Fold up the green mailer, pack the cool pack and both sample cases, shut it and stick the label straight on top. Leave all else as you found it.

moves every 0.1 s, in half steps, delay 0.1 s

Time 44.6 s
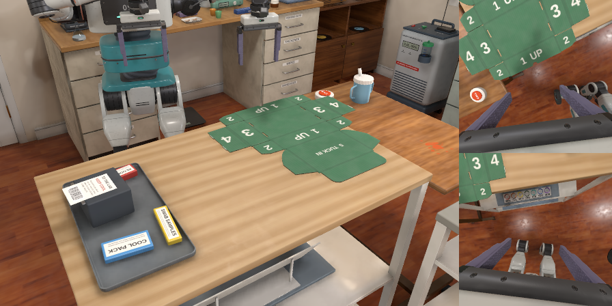C532 R427626597500600500403500475128e354571585 L528636623500600500403500475128e531570698

hold
R500496500 L500496500
R500484500e500484500 L500484500e500484500
R500468500e500466500 L500468500e500466500
R500456500e500456500 L500456500e500456500
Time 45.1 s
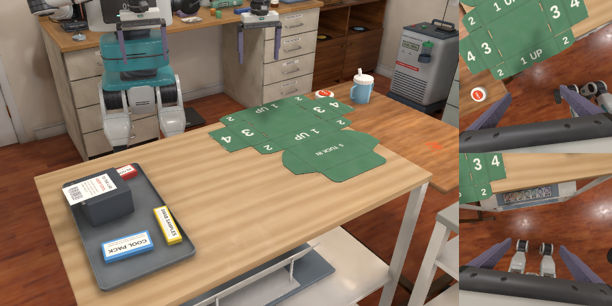C532 R427622597500600500403500475128e354567585 L528632623500600500403500475128e531566698

R500448500e502454501 L500448500e498454499
R500450500e502456501 L500450500e498456499
R500458500e500460500 L500458500e500460500
R500462500e500460500 L500462500e500460500
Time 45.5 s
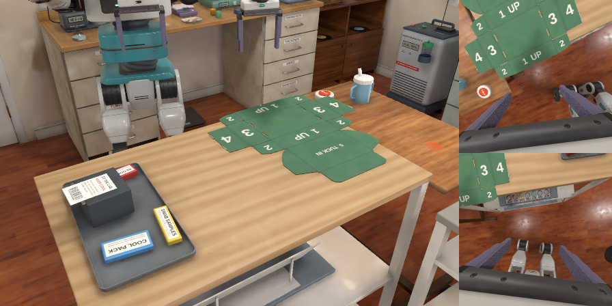C532 R427611597500600500403500475128e354557585 L528621623500600500403500475128e531557698

R500462500e500460500 L500462500e500460500
R500460500e500460500 L500462500e500460500
R500460500e500460500 L500462500e500460500
R500468500e498464499 L500468500e502464501
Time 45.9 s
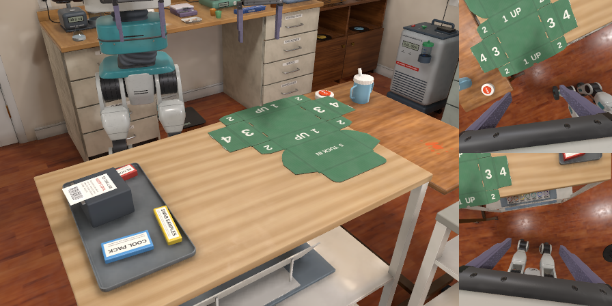C532 R427602597500600500403500475128e354548585 L528613623500600500403500475128e531547698

R500482500e499474497 L500480500e502474501
hold
R500500500
hold
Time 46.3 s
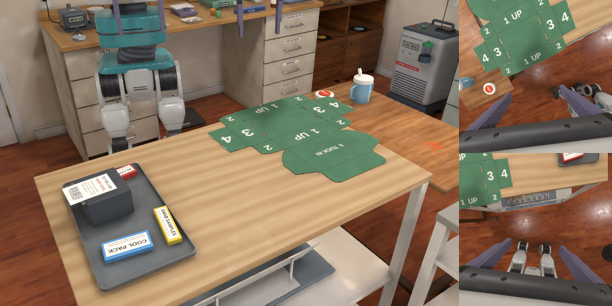C532 R427600597500600500403500475128e354545585 L528610623500600500403500475128e531544698

hold
hold
B502500501
B510500504
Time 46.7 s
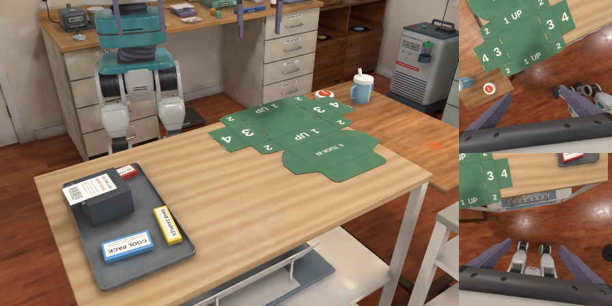C532 R427600597500600500403500475128e354545585 L528610623500600500403500475128e531544698

B522500509
B534500514
B544501518
B552501521
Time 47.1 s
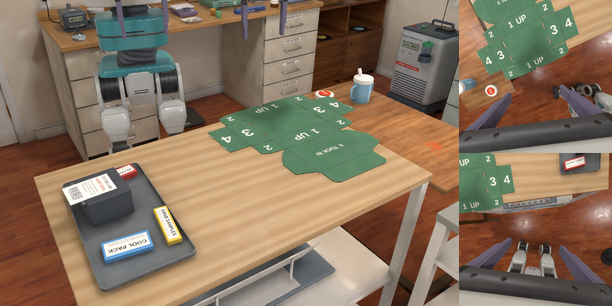C532 R434600585500600500404500471128e362545570 L534610615500600500404500471128e535544690

L502500501 B557501523
B561501525
B563502526
R502500501 B562502526
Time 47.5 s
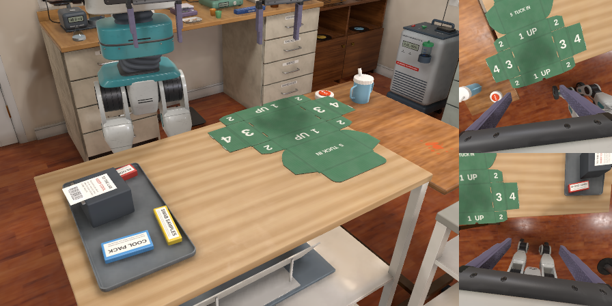C532 R452600559500600500407500463128e378545542 L549610598500600500407500463128e542544675

B558502524
B553501522
B546501519
L498500499 B536500515
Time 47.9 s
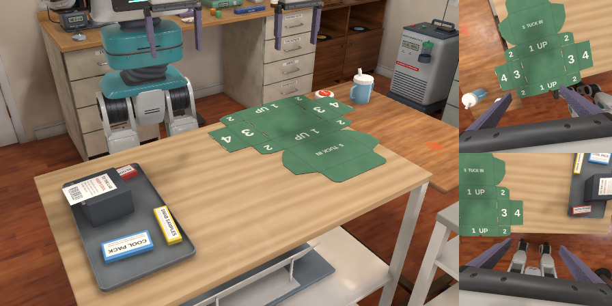C532 R465600543500600500409500458128e395545518 L560610587500600500410500457128e549544662

B525500510
R497498503 B513500506
B504500505
B499500513
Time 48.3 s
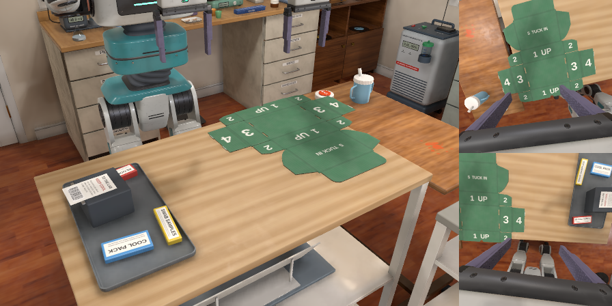C532 R470600537500600500411500455128e401545510 L563610584500600500411500455128e551544658

B499500527
R502500501 L501500503 B500500542
B501500554
R502500501 L501500503 B501500563
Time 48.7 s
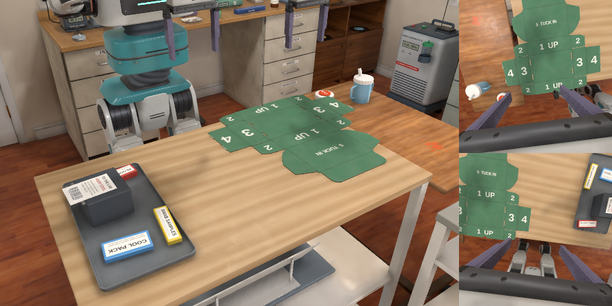C532 R479600544500600500417500445128e414545509 L566610602500600500417500445128e545544674

B500500568
R502500501 B500500570
L499500502 B500500567
R500500500 B500500562
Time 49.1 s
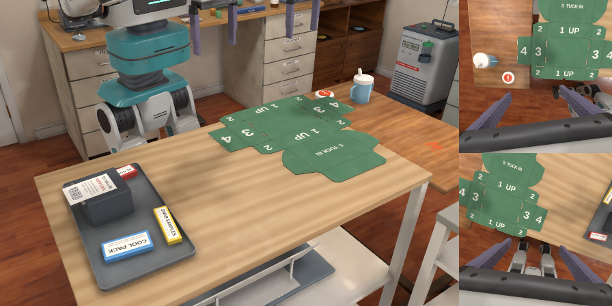C532 R494600558500600500430500428128e437545510 L566610633500600500430500428128e530545699

B500500553
B500500541
L501500498 B500500527
R499500497 B500500512
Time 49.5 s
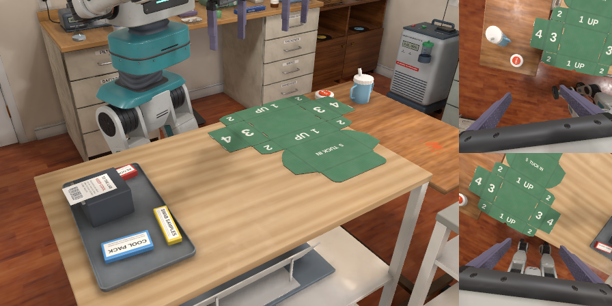C532 R501600569500600500441500420128e452545513 L563610653500600500441500419128e519545713

L500500496
R499500497
hold
hold
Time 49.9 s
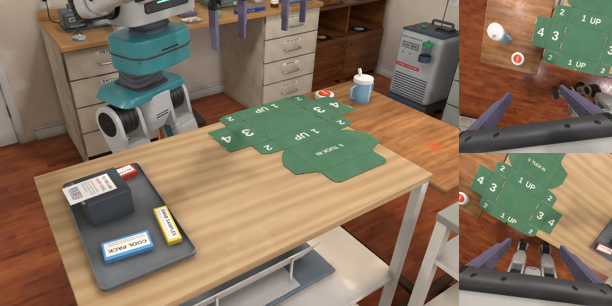C532 R501600568500600500440500420128e452545513 L563610652500600500441500420128e518544713

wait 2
L503502503
L507506510497496501500
L509508515496494500500e494518513
L509512519496494500500e491516514
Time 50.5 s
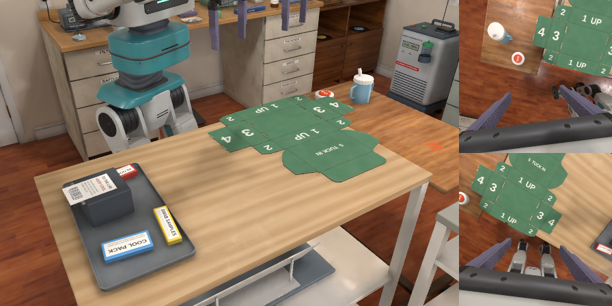C532 R501600568500600500440500420128e452545513 L564611654500600498443499418128e518547714

L510516520496494500500e494522513
L512522521495494502500e492530516
L512528521494494504500e496536514
L511532518492494503500e496542514
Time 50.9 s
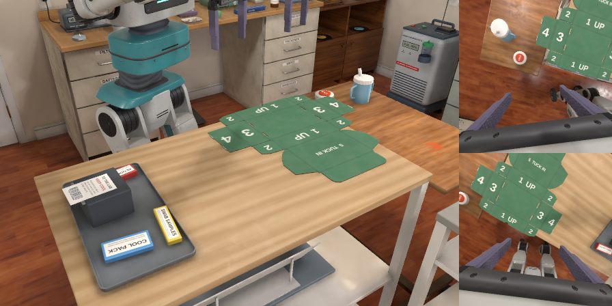C532 R501600568500600500440500420128e452545513 L567616659498600494447494416128e516553718

L511538514491496505500e497546512
L511542505493498506500e505552504
L509546495493500506500e509550500
L507548485493504506500e511554494
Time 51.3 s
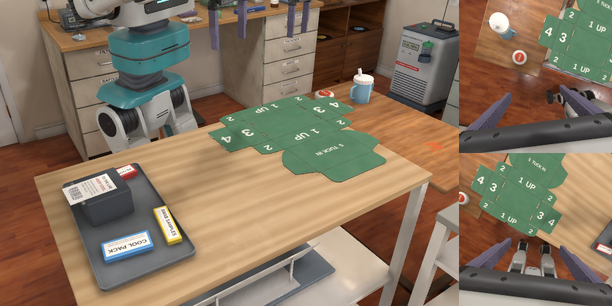C532 R501600568500600500440500420128e452545513 L569624660495599488449487415128e517564719

Re500502500 L507550475494508504500e517554486
L508548464494510504500e523548478
L508544453497512503500e526542472
L508540449499514502500e529540465
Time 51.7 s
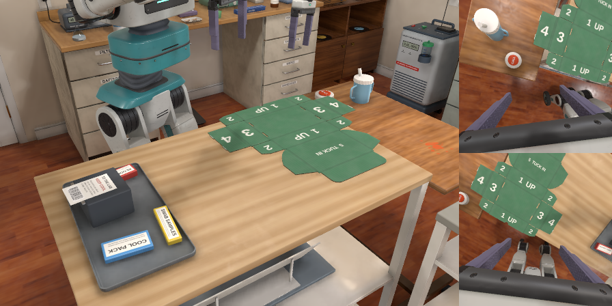C532 R501600568500600500440500420128e452545513 L570635654490598483444481420128e522575714

L510532445500518500500e532534460
L509526442501520498500e533520458
L512518441502520496500e534510454
L515512443505520494500e533506451
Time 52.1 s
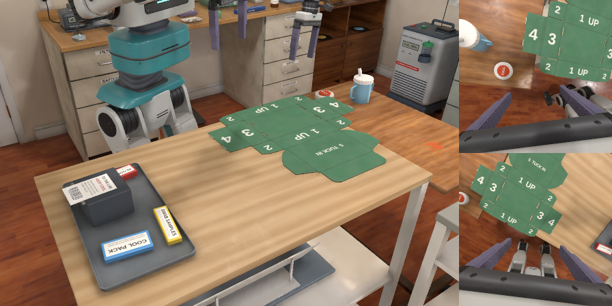C532 R501600568500600500440500420128e452545513 L572642641488598485433481428128e530581704

L515506448506520492500e530500454
L515500454508518493500e526494457
L518496460509518491500e526486457
L519492465507516490500e521484464
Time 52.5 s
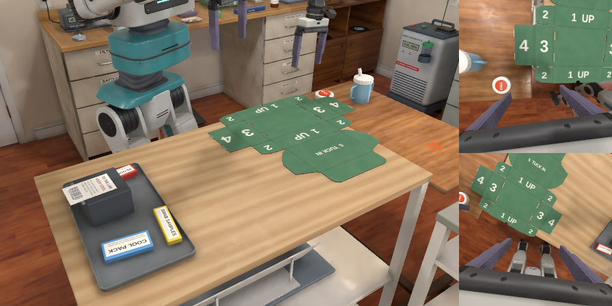C532 R501600568500600500440500420128e452545513 L577642629493600493421490440128e536580693

L517490473507512490500e517486468
L515490478506510492500e512488475
L512490484505510494500e509490480
L509492489504506495500e507490485
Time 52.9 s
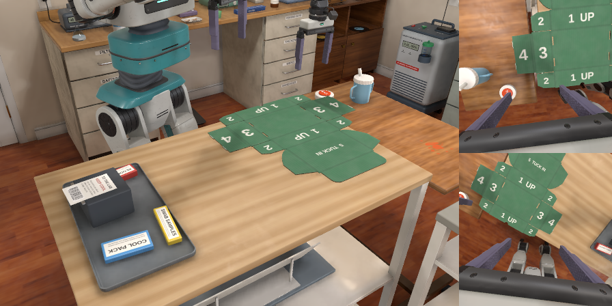C532 R501600568500600500441500420128e452545513 L580640624498600499415498447128e539577687

L506496492503504497500e504492491
hold
hold
hold
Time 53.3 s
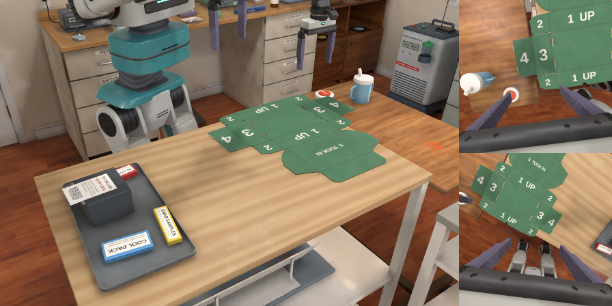C532 R501600568500600500440500420128e452545513 L581639623500600500414500448128e540576686

hold
L500500500
R499502506502502501500
R497504516506506501500e498498499
R495504526511512501500e496496498
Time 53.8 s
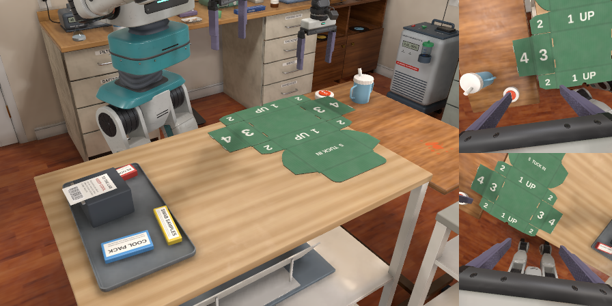C532 R500601571500600503438502422128e452545513 L581640623500600500414500448128e540576686

R492504532514516502500e494496495
R490504541520520505500e495496496
R487504551523524508500e494496495
R486502560526530510500e495494497
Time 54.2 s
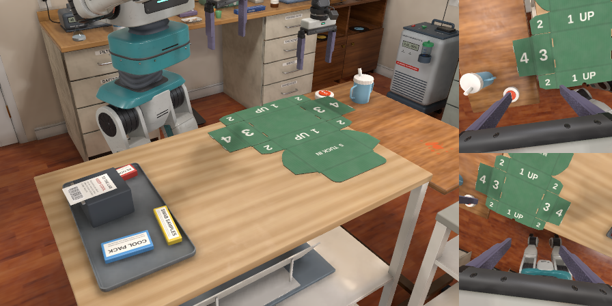C532 R498602579497599516427509432128e451544512 L581639623500600500414500448128e540576686

R484496568530536512500e493492497
R484490574535540516500e492494494
R485486577536546521500e492496494
R489478581538552527500e492494494
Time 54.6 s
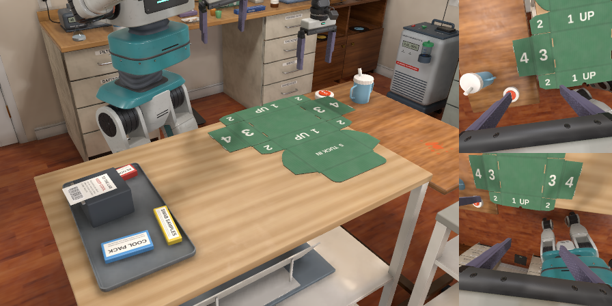C532 R495600595495591541409512461128e449542511 L581639623500600500414500448128e540576686

R493470583541558534500e490494493
R501460580543562540500e488494492
R510452573545568545500e485494489
R523448565546572552500e485492489
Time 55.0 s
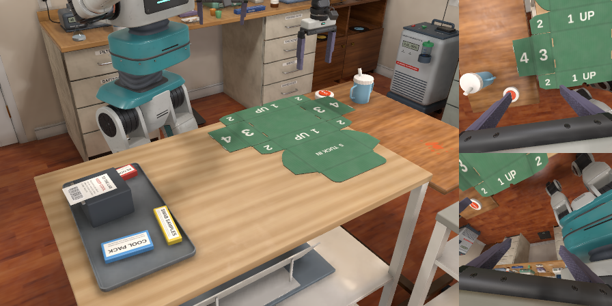C532 R495591613498571570401487510128e446540510 L581639623500600500414500448128e540576686

R537444554548576559500e486492491
R555444538549580566500e486492491
R570448519551584572500e484492491
R581456500553586577500e486492491
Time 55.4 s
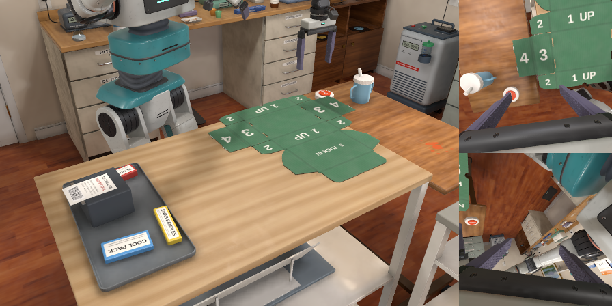C532 R506579622518545587442433546128e444537508 L581639623500600500414500448128e540576686

R588470481556586583500e487490494
R587488469555584587500e493488501
R575510466553576586500e500488509
R561526469550570583500e505484513
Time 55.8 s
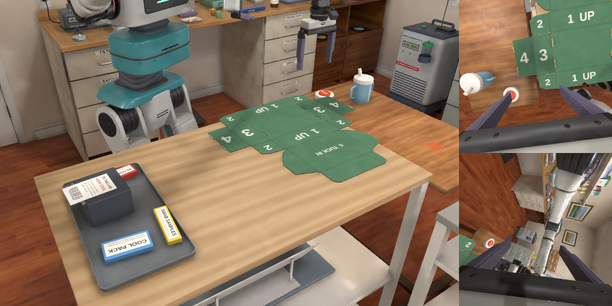C532 R527578615552532579533407516128e442535509 L581640623500600500414500448128e540576686

R552542464546566583500
R542554462545564580500
R533566456542566577500
R523574451538568575500
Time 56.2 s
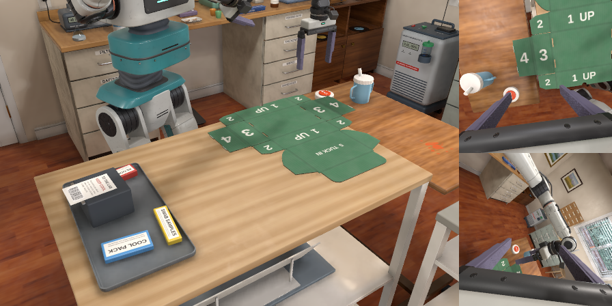C532 R535591606565545561574447460128e444532513 L581640623500600500414500448128e540576686

R512580446536570574500
R498584442534570571500
R486586439530572564500e507484523
R473586439524572562500e508482526
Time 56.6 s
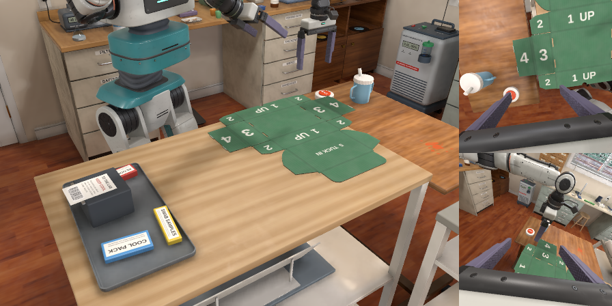C532 R535607595565564542558494419128e446529517 L581640623500600500414500448128e540576686

R461582440522572558500e506482525
R452574442519570555500e507484523
R442568445516568551500e505486522
R437562451513568548500e506488520
